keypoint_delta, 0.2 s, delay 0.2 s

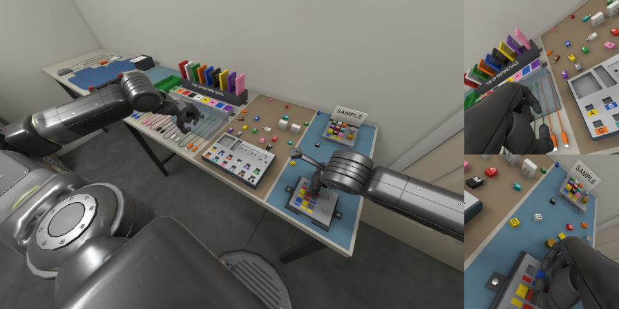R 231 481 237, -13 99 -10, 59 16 79, 6, tips 18 31 106, 18 61 109, 6 43 67, -9 41 60, -21 40 54. L -176 379 442, 0 100 0, -43 0 -90, 10, tips 18 -29 106, 18 -65 108, 6 -43 74, -10 -40 66, -21 -39 59. Base. Head 37 46. Camera 501, -5 78 63, 100 7 0

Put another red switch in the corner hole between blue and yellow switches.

R509480501494499499502501504t500498500i500504499m500500506r500498503l500499504 L500500500498500496502500504t500500500i500500500m500500500r500500500l500500500
